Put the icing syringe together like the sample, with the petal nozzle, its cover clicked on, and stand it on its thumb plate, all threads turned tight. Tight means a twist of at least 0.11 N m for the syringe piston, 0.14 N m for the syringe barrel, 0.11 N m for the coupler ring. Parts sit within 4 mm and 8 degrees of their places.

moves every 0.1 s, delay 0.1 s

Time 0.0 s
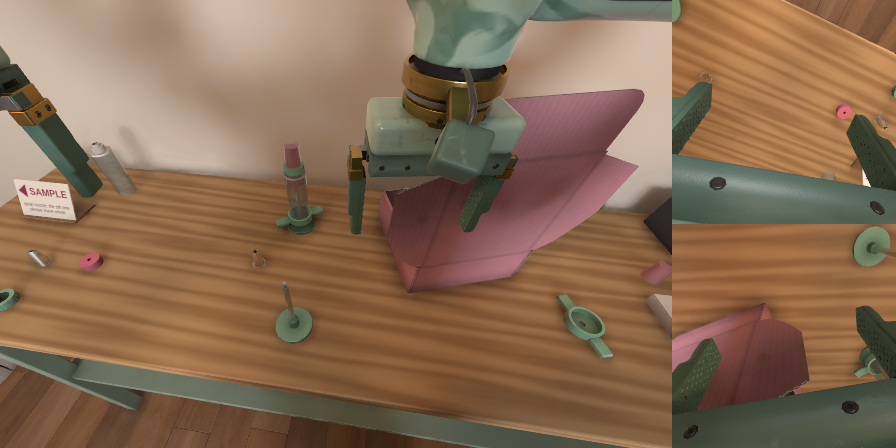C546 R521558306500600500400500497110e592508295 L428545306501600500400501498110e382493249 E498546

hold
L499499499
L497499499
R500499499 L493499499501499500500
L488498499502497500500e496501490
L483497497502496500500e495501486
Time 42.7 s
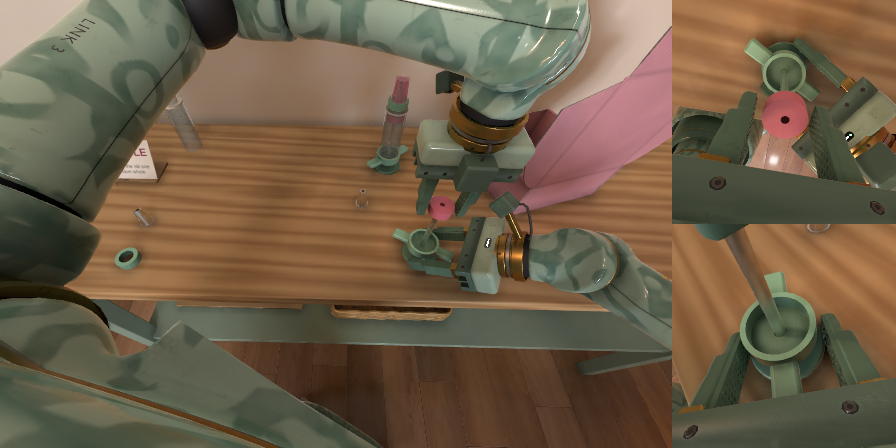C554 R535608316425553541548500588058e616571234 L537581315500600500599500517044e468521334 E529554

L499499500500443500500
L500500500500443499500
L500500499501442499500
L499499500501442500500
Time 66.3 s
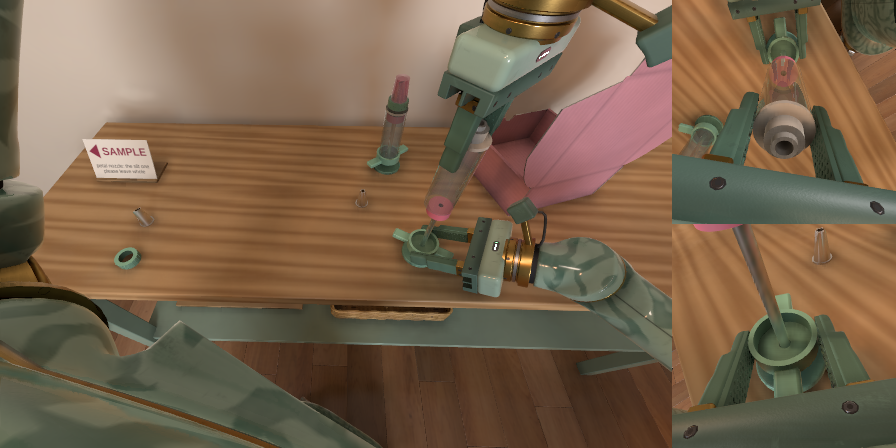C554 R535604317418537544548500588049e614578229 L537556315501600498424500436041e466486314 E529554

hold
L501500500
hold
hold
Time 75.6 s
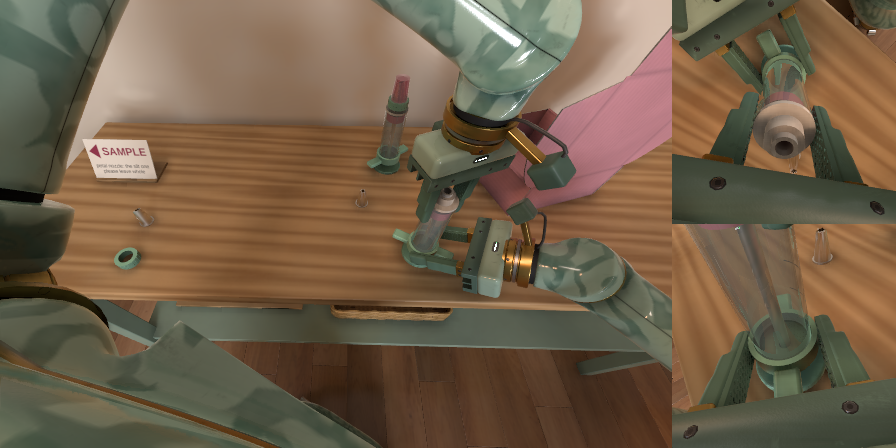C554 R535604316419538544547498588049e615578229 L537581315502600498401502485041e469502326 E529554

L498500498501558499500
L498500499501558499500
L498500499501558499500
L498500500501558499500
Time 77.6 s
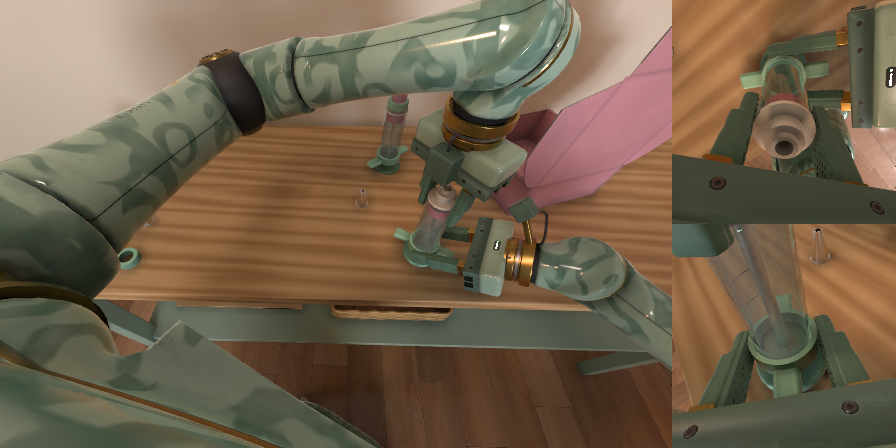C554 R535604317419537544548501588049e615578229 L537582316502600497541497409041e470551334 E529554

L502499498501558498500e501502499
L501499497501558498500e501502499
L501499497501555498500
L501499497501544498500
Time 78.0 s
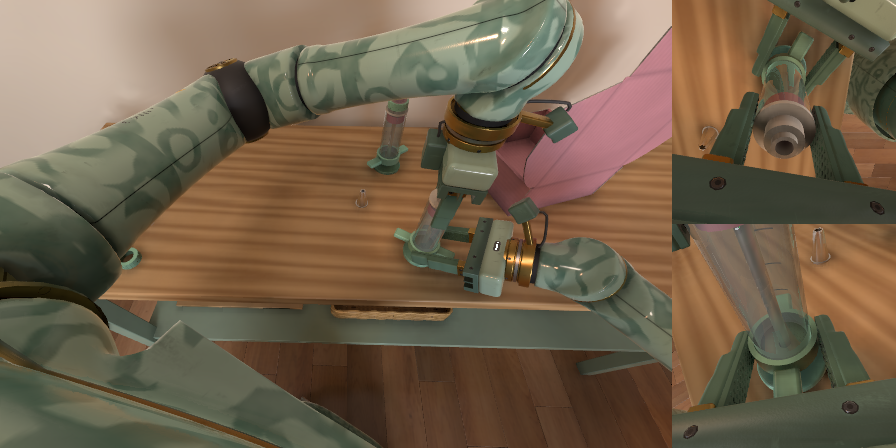C554 R535604317419537545548500588049e615578229 L538582316502600498456499410041e471552334 E529554

L501499497501531499500
L500499498501516499500
L500499498500505499500
hold
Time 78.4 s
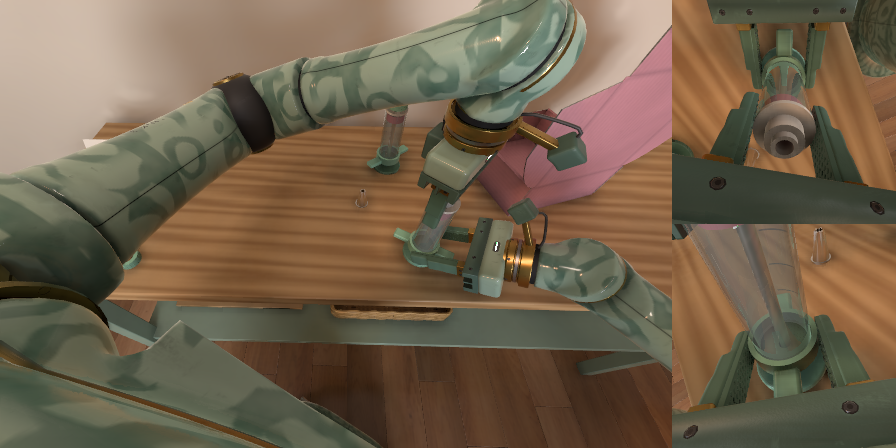C554 R535604317419537545548499588049e615578229 L537582316502600498432500426041e472555333 E529554

hold
L501499499500500499511
hold
hold
hold
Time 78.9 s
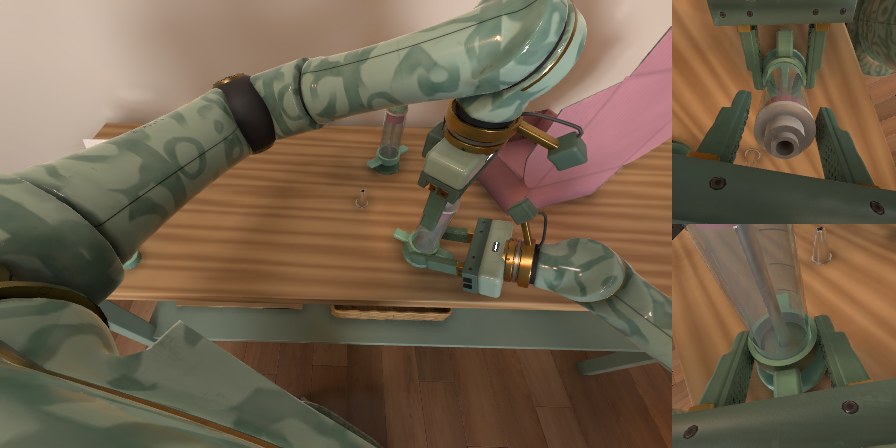C554 R535604317418537544548500588049e614578229 L538582316502600498432500427052e472555333 E529554

L499499499500497500500
L498499500499481500500
L497500501499464500500
L498500501499452501500
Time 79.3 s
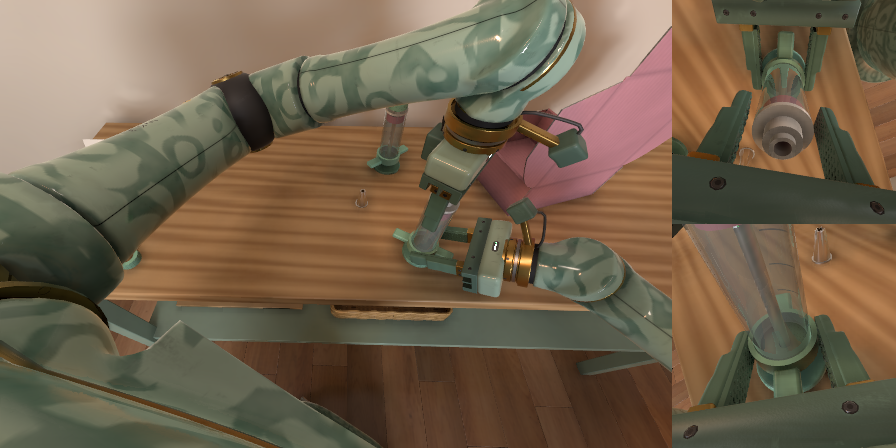C554 R535604317418537544548500588049e614578229 L537582316503600497448499414052e470552334 E529554

L499499500499445501500
L499499499498442500500
L499499499498442500500
L499499500498442501500
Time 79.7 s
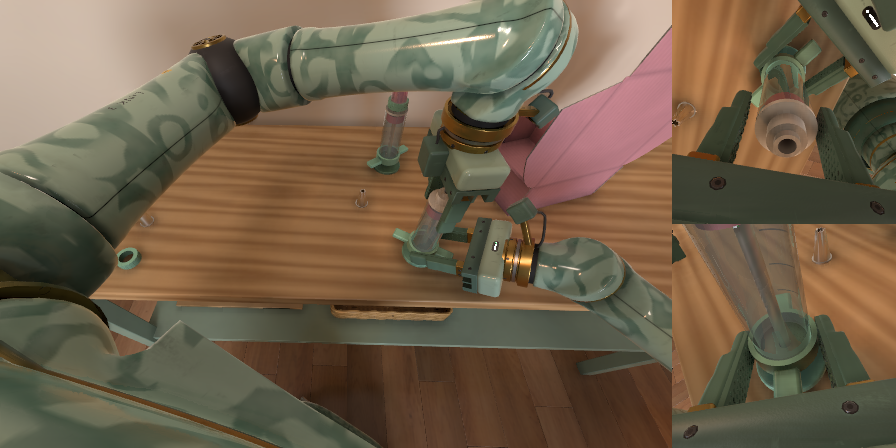C554 R535604317418537544548500588049e614578229 L537582316503600497529496404052e467542336 E529554

L500499500498442501500
L500499500499442501500
L499499500499442501500e497482500
L499499499498443501500
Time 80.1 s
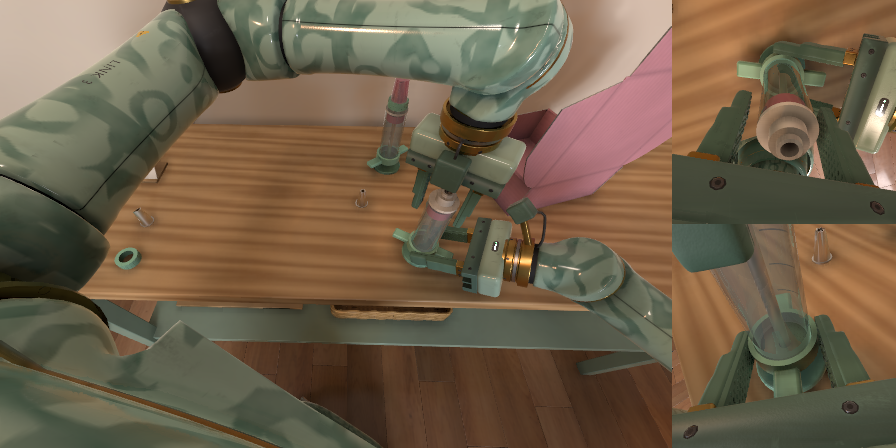C554 R535604317418537544548500588049e614578229 L537582316503600498593496463052e466532336 E529554

L500500499498442501500
L500499500499442501500
L499499500499442500500
L499499500498443500500
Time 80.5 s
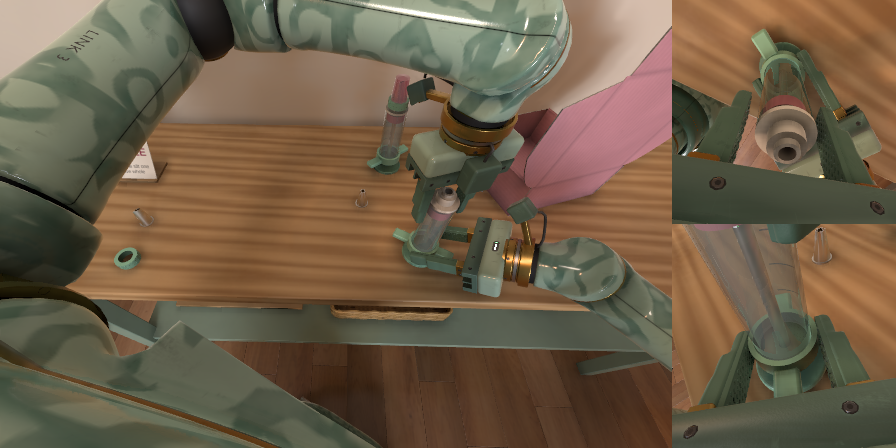C554 R535604317418537544548500588049e614578229 L537582316503600498587498548052e466523335 E529554

L499499500498442501500
L500499499498442501500
L500499499499442501500
L499499500499443501500
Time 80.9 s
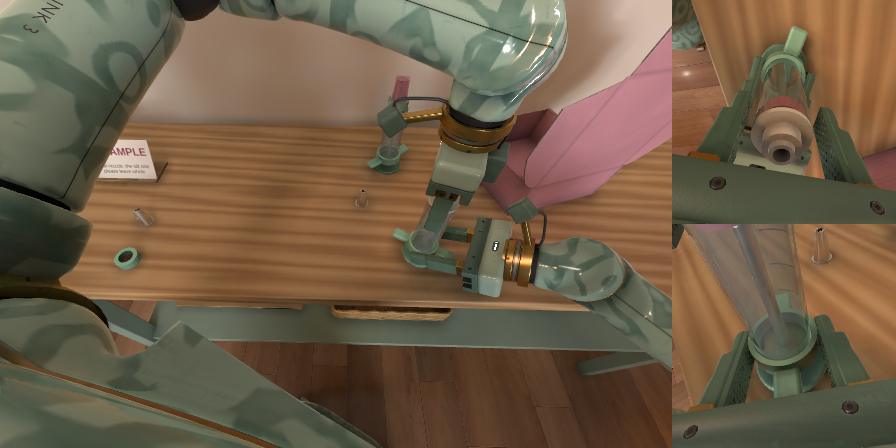C554 R535604317418537544548500588049e614578229 L537582316503600498517502598052e466513332 E529554

L499499500498443501500
L499500499498442501500e506476487
L499499500499442501500
L499499500499442501500
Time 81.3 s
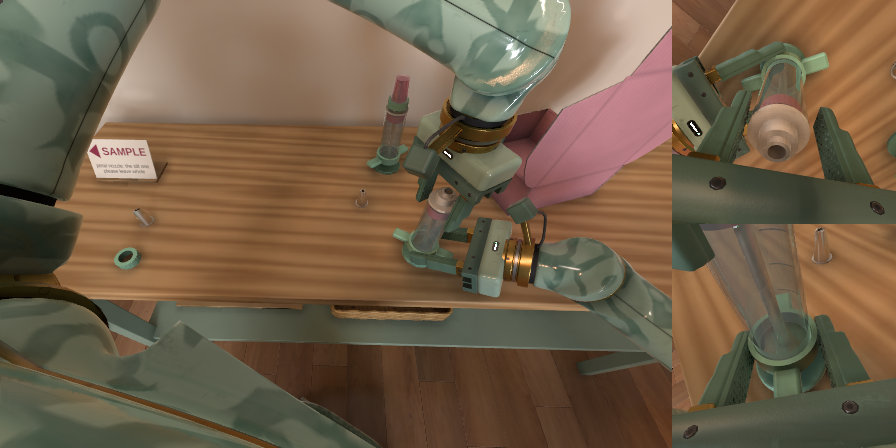C554 R535604317418537544548500588049e614578229 L537582316503600498435503576052e469502326 E529554

L499499500499442500500e503488492
L500499499499442500500e501497498
L499499499499444501500e501499499
L499500500499456501500
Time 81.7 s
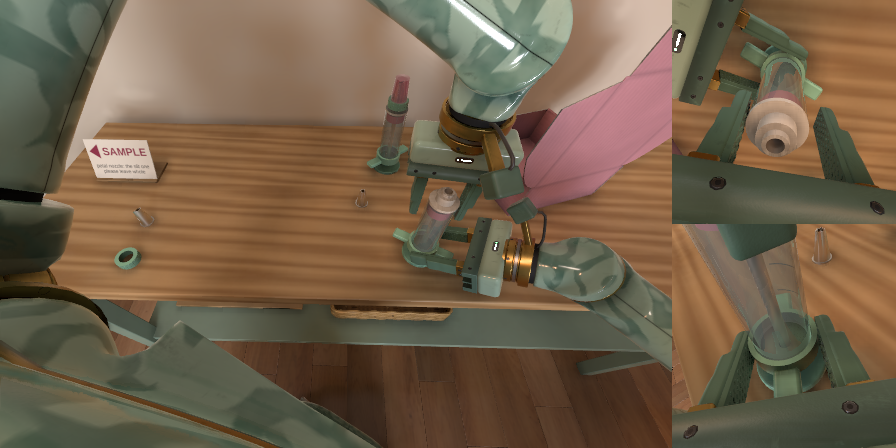C554 R535604317418537544548500588049e614578229 L537582316503600498400503497052e470499324 E529554

L500499500499469500460
L500499499500484500460
L499500499500496500460
L499500499
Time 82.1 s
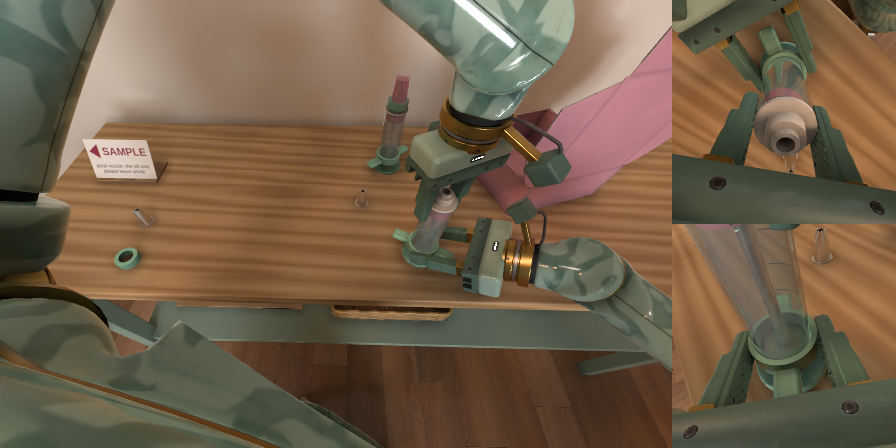C554 R535604317418537544547499588049e614578229 L537582316503600498409502459041e470497322 E529554

L499500499500503500500
L500500499500519500500
L500500499501537500500
L500500499501549499500
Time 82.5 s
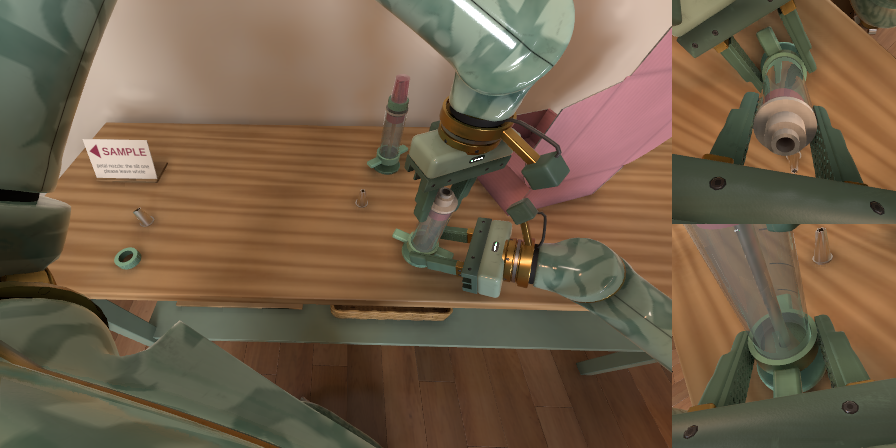C554 R535604317418537544548499588049e614578229 L537582316503600498402502478041e469500325 E529554

L499500499501555499500
L500500499501558499500
L500500499501558499500
L500500499501558499500
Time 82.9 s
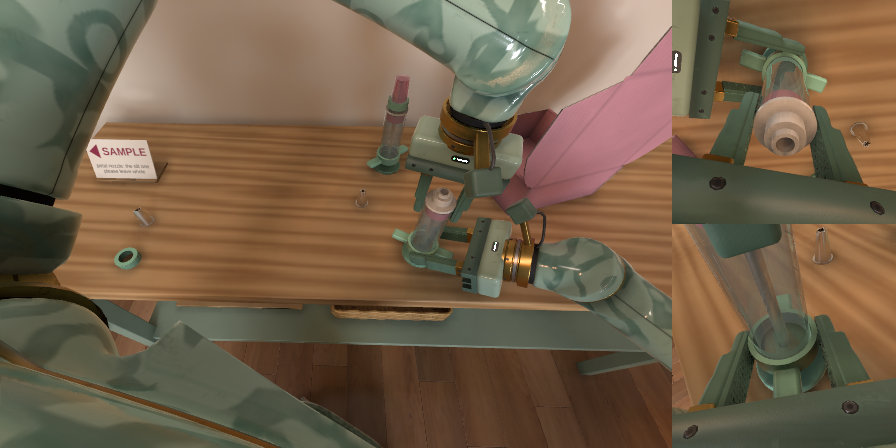C554 R535604316419538544547499588049e615577229 L537582316503600498418503558041e467510330 E529554

L499500499501559499500
L499500499501558499500
L500500499501558500500
L500500499502559500500
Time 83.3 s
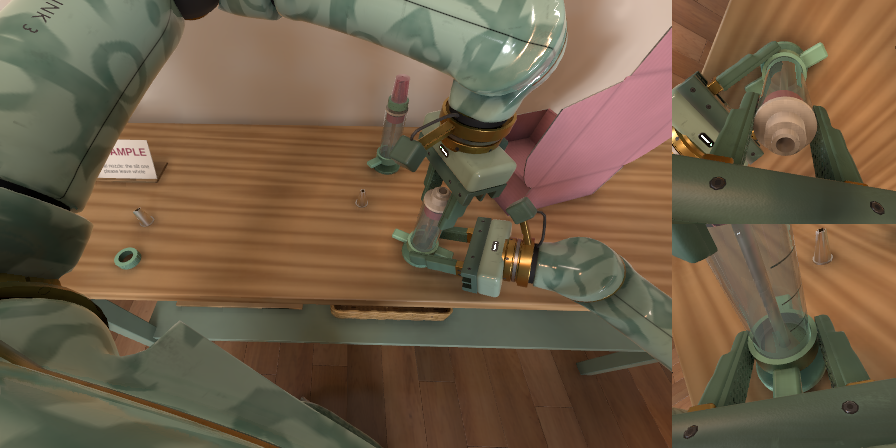C554 R535604317419538544548500588049e615578229 L537582316503600498504502600041e466520334 E529554

L500500499502558499500
L499500500501557499500
L499500500501558499500
L500500500502558499500
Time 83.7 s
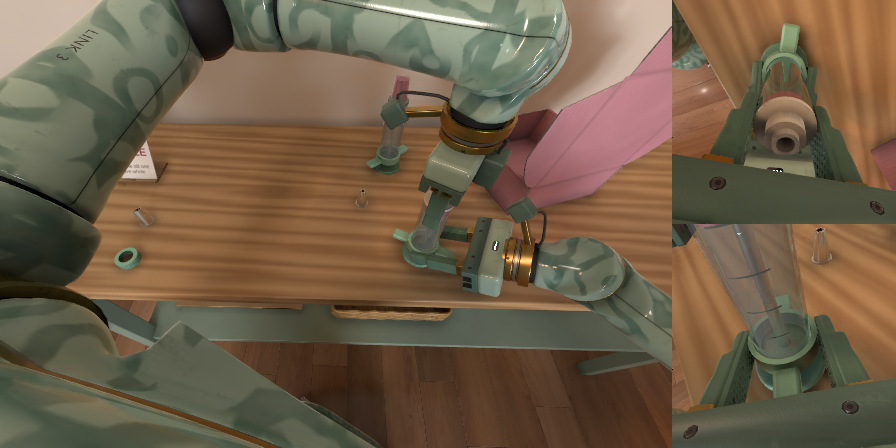C554 R535604317419538544548500588049e615578229 L537582316503600497573499568041e466530336 E529554

L500500500502558499500
L500500500501558499500
L500500500501558499500e503525500
L501499500502558499500
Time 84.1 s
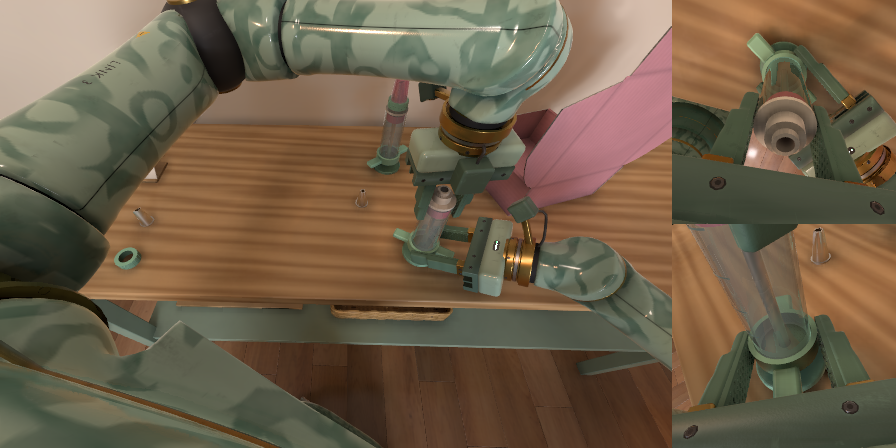C554 R535604317418537544548501588049e615578229 L537582316503600497599497486041e467540336 E529554

L501499500502558499500
L501499499501557498500
L501499499501557498500e505525495
L501499499501558498500
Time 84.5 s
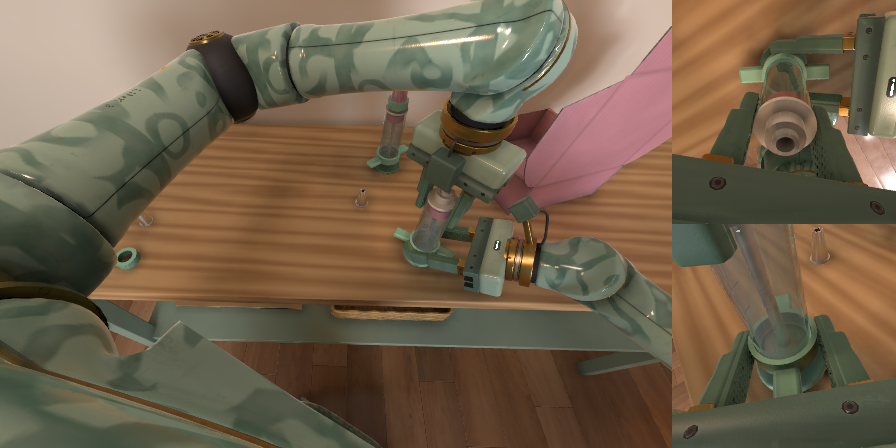C554 R535604317418537544548501588049e615577229 L537582316502600498552497414041e469549335 E529554

L501500499501558498500e503513497
L501500499501558498500e500502500
L501499499501559499500
L501498498501558499500
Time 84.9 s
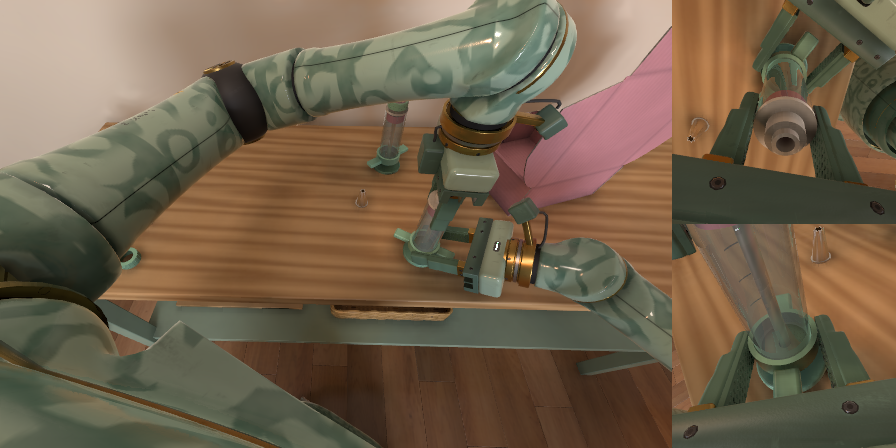C554 R535604317418537544548500588049e615578229 L537583316502600498466499406041e470553334 E529554

L501499498501555498500
L501499498501545498500
L501499498501531499500
L501499498500516499500
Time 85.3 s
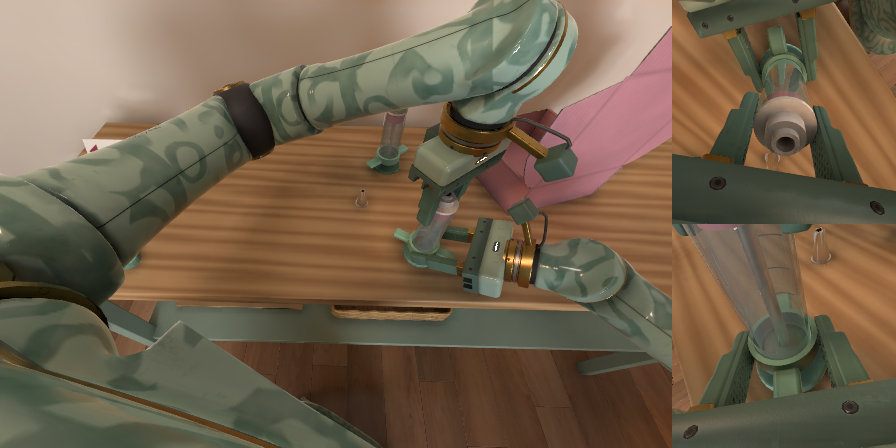C554 R535604317419537545548499588049e615578228 L537583316502600498411501453041e472558332 E529554

L500499498500506499500
L500498498
hold
R499499499499499501521 L501498498500500499513
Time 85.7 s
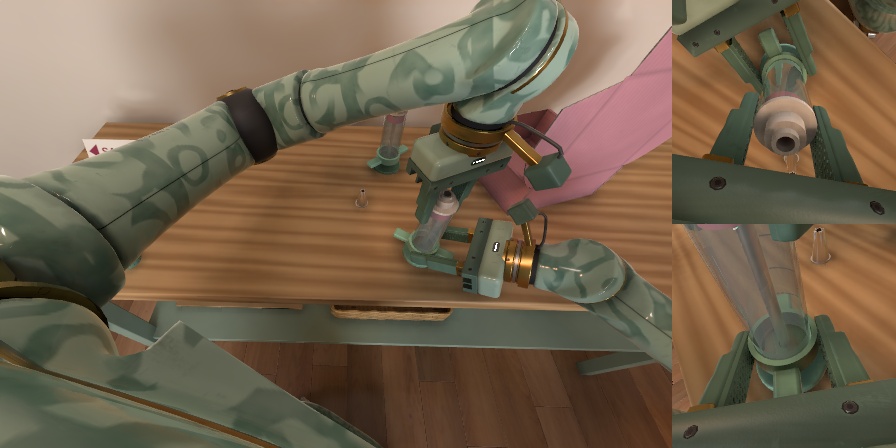C554 R535604317419537545548499588049e615578229 L537583316502600498408501462041e472558332 E529554

hold
L500499499
hold
R502498499 L499497499500500500507
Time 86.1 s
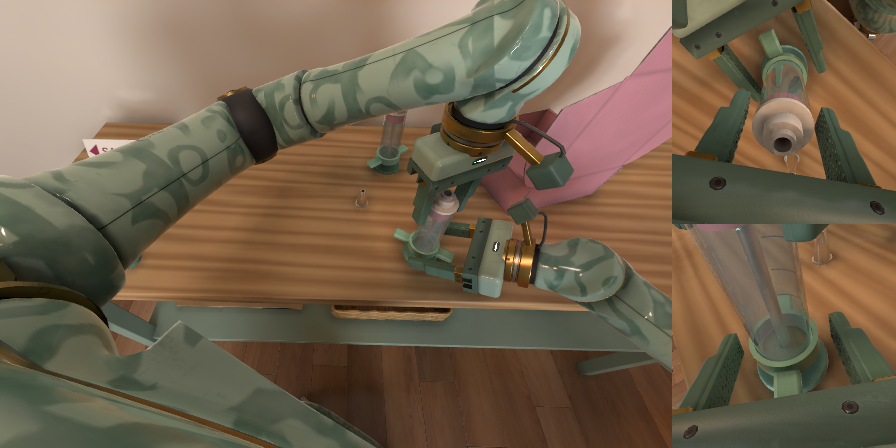C554 R535604316418537544548500588070e614578229 L537583316503600498408501462054e472559332 E529554

R512494493 L499485499500500501500
R524489486500500499500 L499472501500499502508
R535485479498500496500 L497467506500493501500
R542483474495500492500 L492471513500485501500
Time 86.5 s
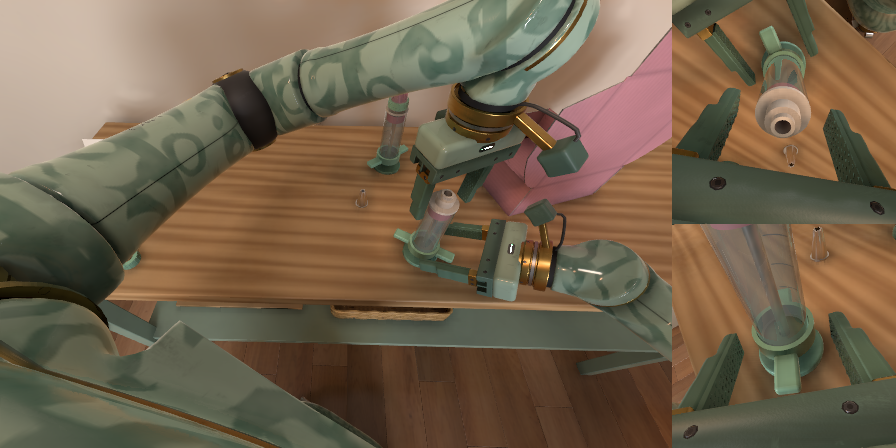C554 R542601312419539544548500588070e620573221 L537575316501600498408500460069e472548334 E529554

R542486471491500484500 L483492522500473501500
R540490470488500477500 L476514529501462500500
R539491470485500473500 L470530531501455500500
R540492469484500472500 L469538528501453501503
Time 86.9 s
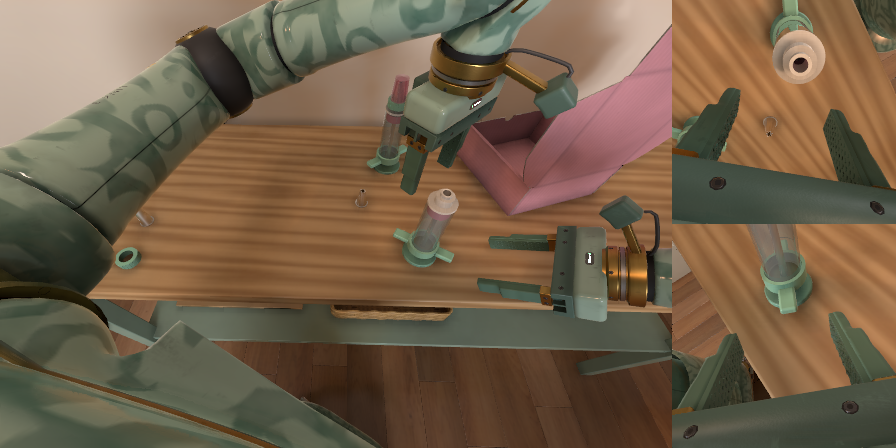C554 R561596300433564537548499588070e628555213 L529574327501600499436500423069e459546338 E529554

R540492468484500471500 L475535521501460501500e470521501
R541491468483499470500 L482527514501471501500
R541489468483500470500 L490515507500484500500
R539489469484500472500 L496504502500495500500
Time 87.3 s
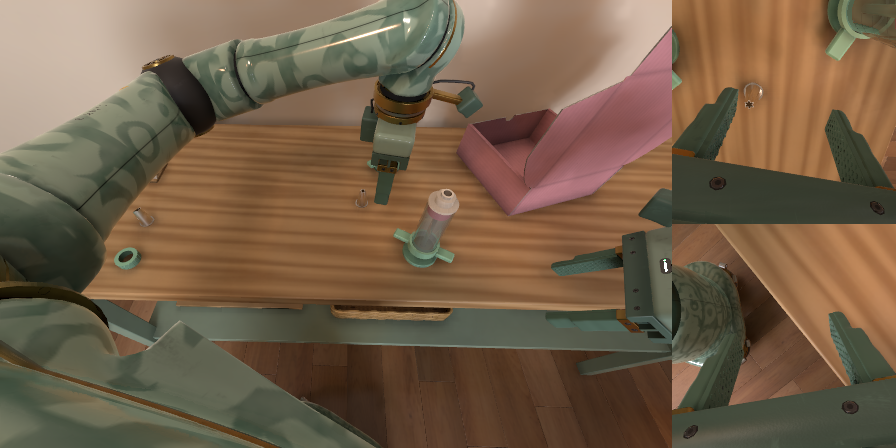C554 R578592286467593518548500588070e629541212 L519588335500600499485499401072e449553338 E529554

R533490474486500476500
R525492480489500481500
R514495489494500489500
hold
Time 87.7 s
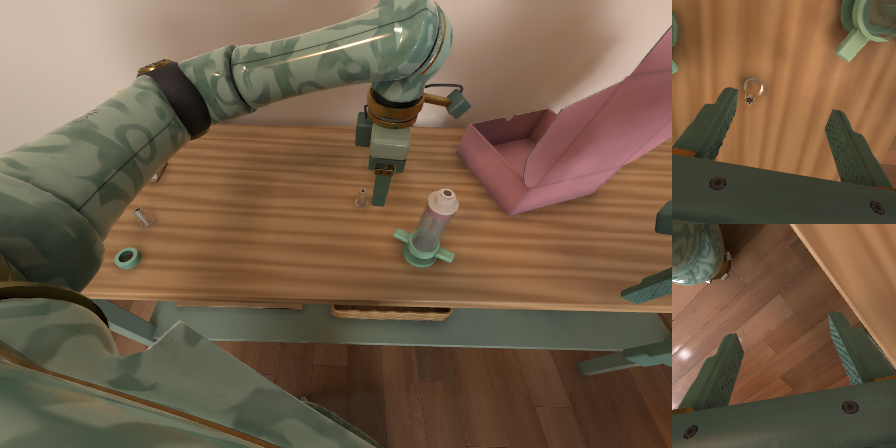C554 R591589276498600501548500588070e629533213 L518589336500600499487499401072e449553338 E529554

hold
hold
hold
hold
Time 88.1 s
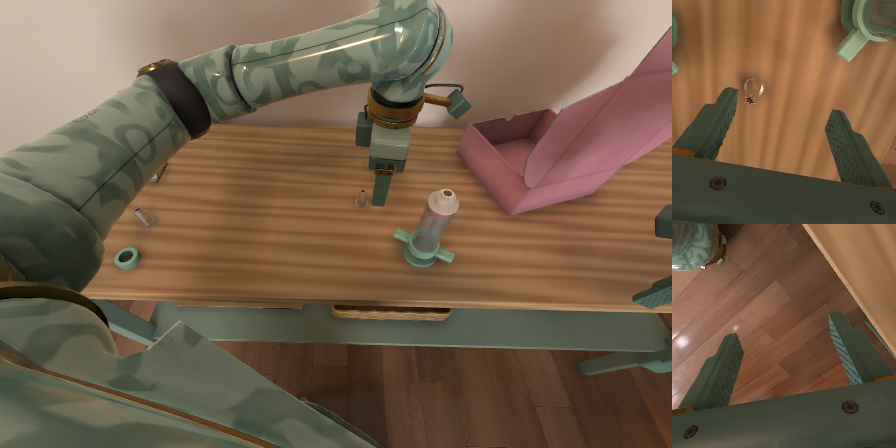C554 R591589276499600500548500588070e629533213 L518589335500600500487500401072e449553338 E529554

R500500500
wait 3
B500499504
B498496514
B496491528
